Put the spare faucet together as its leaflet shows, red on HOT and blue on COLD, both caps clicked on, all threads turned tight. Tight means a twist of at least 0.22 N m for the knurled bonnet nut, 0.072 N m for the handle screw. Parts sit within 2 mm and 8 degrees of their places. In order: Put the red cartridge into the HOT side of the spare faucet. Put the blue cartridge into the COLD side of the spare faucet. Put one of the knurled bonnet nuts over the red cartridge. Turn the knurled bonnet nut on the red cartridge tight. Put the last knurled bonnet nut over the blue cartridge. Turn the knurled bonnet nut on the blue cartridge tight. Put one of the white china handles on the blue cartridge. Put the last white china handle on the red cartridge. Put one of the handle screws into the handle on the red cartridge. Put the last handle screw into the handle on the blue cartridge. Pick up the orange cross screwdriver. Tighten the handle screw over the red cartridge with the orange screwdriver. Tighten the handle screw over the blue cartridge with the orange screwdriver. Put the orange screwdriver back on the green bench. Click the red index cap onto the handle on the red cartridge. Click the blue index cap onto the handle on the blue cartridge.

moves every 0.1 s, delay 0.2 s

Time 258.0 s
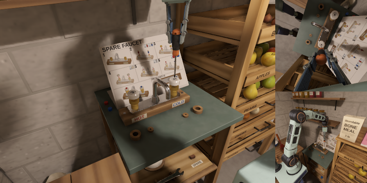C532 R535540407501600500411501546031e564447328

R499506501500524500500
R498502501500545499500
R498502502500555500500
R499502502500557500500
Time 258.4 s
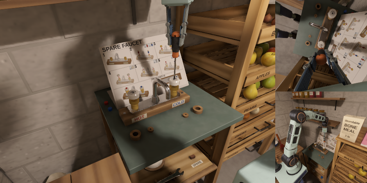C532 R535542407501600500419501559031e563447328

R500502502500557500500
R500502503500559500500e488503499
R500502503500557500500
R500502502500556500500
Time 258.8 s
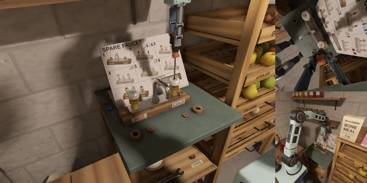C532 R534542408501600499490501600031e560448328

R501502502500558500500
R502502502501559500500
R502502501501558500500
R502502501501557500500
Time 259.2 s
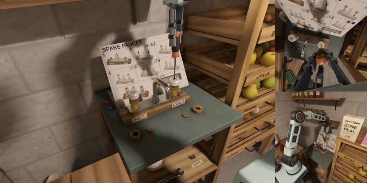C532 R535542409500600498569501572031e555449328

R502502501500557500500e488502496
R502502501500557500500
R502502500501558500500
R502502499501557500500
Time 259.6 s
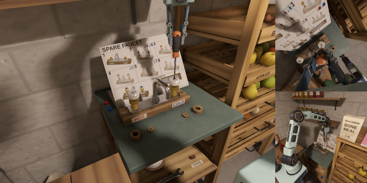C532 R536542409499600498600501494031e552450327

R502502499501558500500
R501502499501558499500e486503493
R501502499501558499500
R500502498501557499500
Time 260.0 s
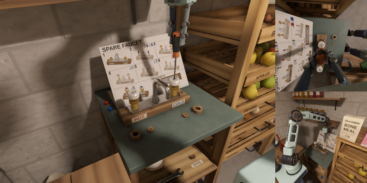C532 R537542409498600499560500420031e548450325

R500502498501557500500e482506493
R500501499500554500500
R499498500500535499500
R499494500501510499500
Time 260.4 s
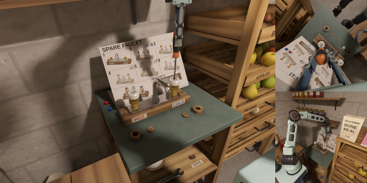C532 R537542408499600501478500402031e542452322

R501494501501486499500
R501496501500467499500
R500498503500453500500
R500499503500446500500
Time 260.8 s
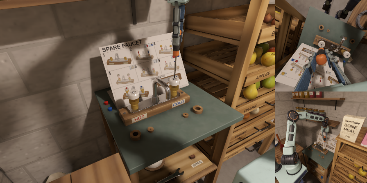C532 R537541408500600501458501409031e540453321

R501499502500442500500
R500500502500442500500
R498500502500443500500
R498499502500442500500
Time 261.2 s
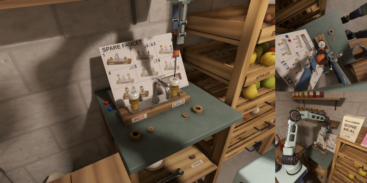C532 R537540409499600501536501407031e546450323

R498499501500441499500
R498500501500441500500e506499504
R497500500500442500500
R497500500500442499500
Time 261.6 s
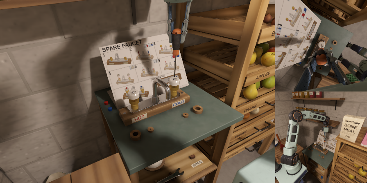C532 R536540410499600499595500469031e551449326

R498499499500441499500
R498499498500441500500
R498500498500440500500
R499500498500441500500
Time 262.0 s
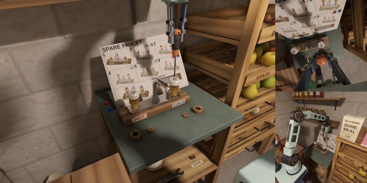C532 R535540409501600499584500554031e554449327

R499500498500441500500
R500499497500440500500
R500500497500441499500
R501500497500441499500
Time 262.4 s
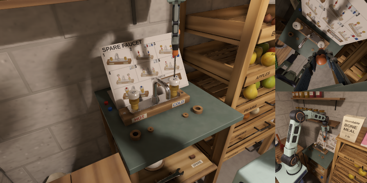C532 R534540409501600499510501599031e559448328

R502500498500441500500e506498498
R502499499500445500500
R500499499500466500500
R500500500500489500500
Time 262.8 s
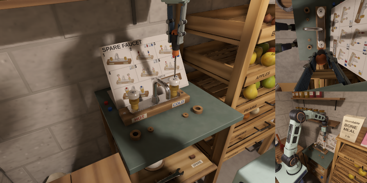C532 R535540407502600500429501571031e562447327

hold
hold
R500505500
R500509500500504500500
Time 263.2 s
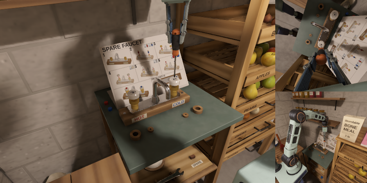C532 R535540407501600500411501546031e563447327

R499506500500524500500
R499502501500545500500
R498501502500555500500
R499501502500556500500
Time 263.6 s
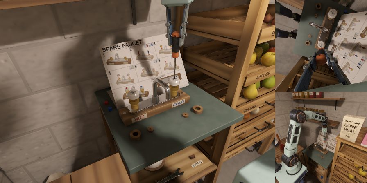C532 R535542407501600500419501559031e563447328

R499501503500558500500
R500501503500558500500
R500501503500558500500
R501501502501556500500e489502497
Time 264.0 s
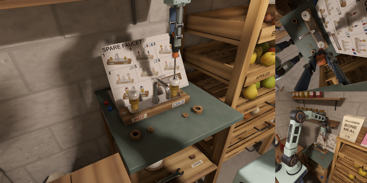C532 R534542408502600499490501600031e559448328

R501501502501556501500
R502501502501557500500
R502501502501557500500
R502501502501558500500
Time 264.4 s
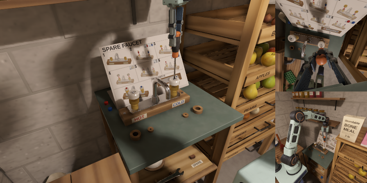C532 R535542409501600498570501571031e555449328

R503501501501556500500
R503501501501557500500e489501494
R503501500501558500500
R502501500501558500500
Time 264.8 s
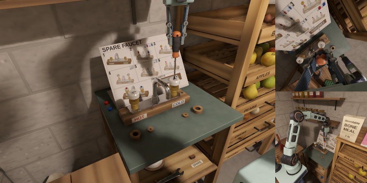C532 R536542409500600498600500494031e551450327

R502501499501558499500
R501501499501558499500
R501501499501557499500e485504492
R501501498501557499500
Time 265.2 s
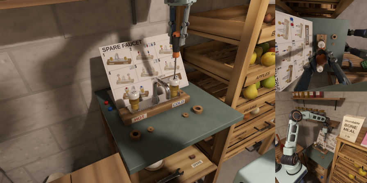C532 R537542409498600499559500419031e547451325

R500501498501556499500
R500501498501553499500
R500497500501533499500
R501494501501509499500
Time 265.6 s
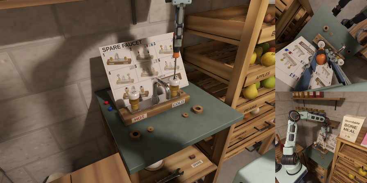C532 R537542408499600500476500403031e541452322

R501494501501485499500
R500496501500467500500
R500498502500453500500
R501499503500446500500e512497506
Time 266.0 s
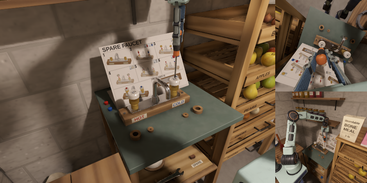C532 R537541408500600502458501409031e540452321

R500499502500443500500
R499500502500442499500
R499500502500441499500
R498499502500441500500
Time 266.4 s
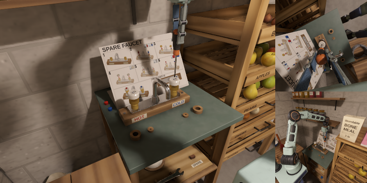C532 R537540409499600501535501406031e545451323

R498499502500442500500
R497500501500441500500
R497500500500440500500
R497499500500442499500
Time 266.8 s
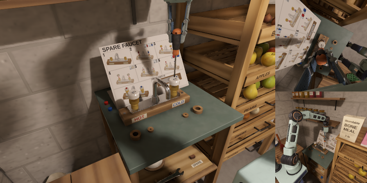C532 R536540410499600499595501468031e551450326

R498499499500441499500e505499502
R498500498500441500500
R498500498500441500500
R499500498500441500500
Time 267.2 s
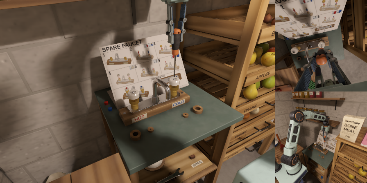C532 R535540410501600499584500554031e554449327

R499500498500441499500
R499500497500441499500
R500499497500441500500
R501499497500441500500
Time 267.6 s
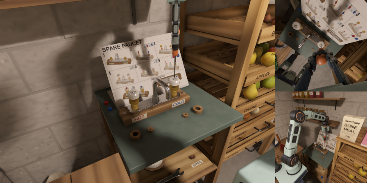C532 R534540409501600499511501599031e558448328

R502500498500442500500
R501500498500445500500
R501500499500466500500
R500500499500488500500
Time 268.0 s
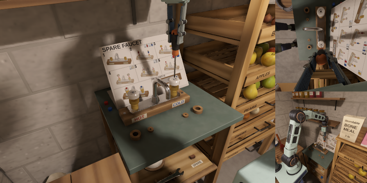C532 R535540408502600500429501571031e562447327

R500500500
hold
hold
hold
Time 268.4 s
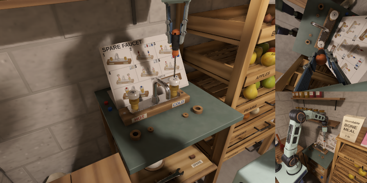C532 R535540407501600501411501546031e564447327

R500504500
R500508500500503500500
R499507500500523500500e491501500
R498502501500546500500
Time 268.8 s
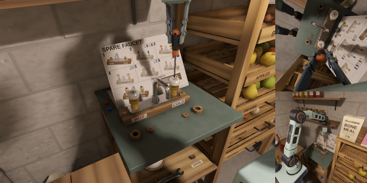C532 R535541407501600501411501546031e564447328

R498500502500556499500
R498500503500557500500
R500500503500557500500
R500500503501557500500
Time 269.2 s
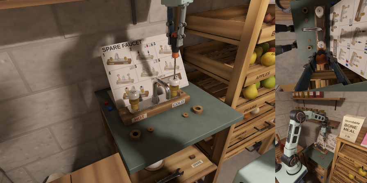C532 R534543408502600500449501586031e560448328

R500500503501557500500
R501500503501558500500
R501500503501557501500
R502500502501556501500e490502497
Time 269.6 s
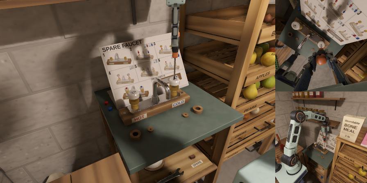C532 R534543409502600498534501594031e556449328

R502500502501557500500
R502500502501556500500
R502500501501558500500
R503500501501557500500
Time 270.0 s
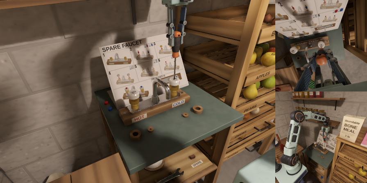C532 R535543410500600497593501536031e552450328

R502500500502556500500
R503500499502558500500
R502500499502557500500e488501491
R502500499501558500500
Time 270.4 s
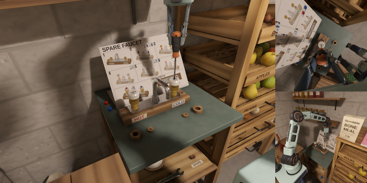C532 R536543410499600498588500452031e549451326

R501500499501557499500
R501501498501556499500
R500501498502557500500
R500500498501553499500e482506491
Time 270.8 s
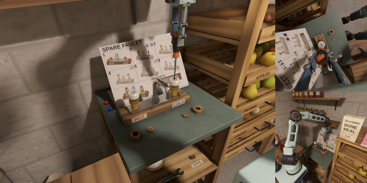C532 R537543409498600499520500402031e544452324

R499499500501532499500
R500498501501511499500
R501497501
R501497500
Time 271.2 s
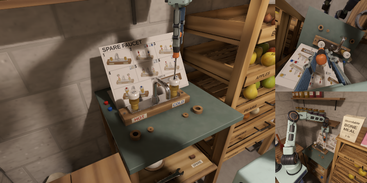C532 R537542408499600500451500413031e538454321

R500497499
R500497500500497500500
R500497501500483500500
R501498501500467500500
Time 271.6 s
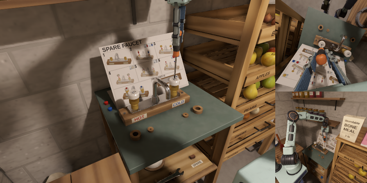C532 R537541408500600502449501414031e538453320

R501498502500454500500
R500499503500446500500
R499500503500443499500
R499500502500442499500
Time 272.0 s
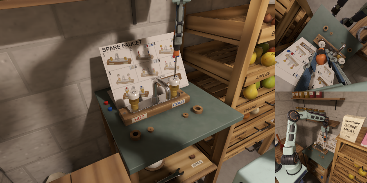C532 R537540408499600501493501400031e542452322

R499499502500441500500e509498506
R498499502500441500500
R497500501500442500500
R497500501500443500500
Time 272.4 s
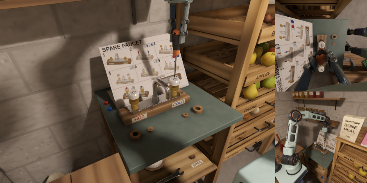C532 R537540410499600500573501431031e548450325

R498499500500442500500
R497499500500441499500
R497500499500442499500
R498500498500442500500
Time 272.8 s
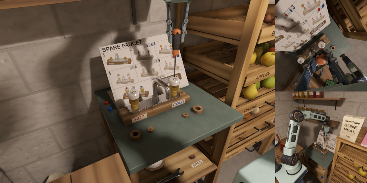C532 R536540410499600499599501514031e552449327

R499500498500442500500
R499499498500441500500
R498500497500441499500e505498499
R500500497500442499500
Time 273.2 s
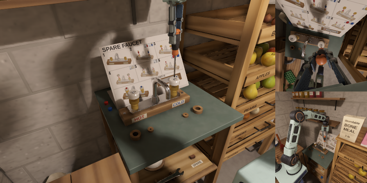C532 R535540409501600499552501585031e556449328

R500499497500441500500
R501499497500442500500
R502500497500441500500
R502500498500445500500
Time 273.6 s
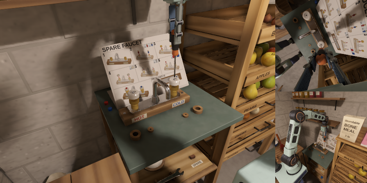C532 R534540408502600500466501594031e559447327

R501499499500465500500
R500500500
hold
R500500500500500500500
